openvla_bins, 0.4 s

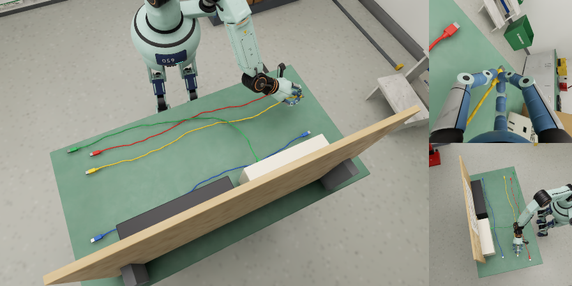R 346 -200 1119, 80 11 59, 44 56 -70, 5, tips 0 -14 146, 2 1 144, -12 8 146. Base. Camera 1018, 4 -42 -91

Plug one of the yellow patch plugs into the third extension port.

127 161 93 125 154 177 0 128 132 125 124 126 125 132 125 125 128 128 128
